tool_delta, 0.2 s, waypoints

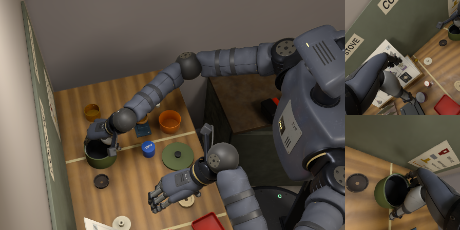R -236 1343 852, 5 99 14, -98 2 20, 72, tips 15 -12 123, 15 106 124, 6 43 76, -10 40 67, -21 39 63. L 14 1096 538, 0 100 0, 99 0 12, 96, tips 15 12 123, 21 -106 124, 4 -106 125, -13 -107 122, -28 -104 102. Base. Camera 1425, 0 81 59, 100 -1 0

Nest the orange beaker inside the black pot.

R496498485500500500496t500503501i500497501m500500498r500500499l500500497 L500500500 B500500501
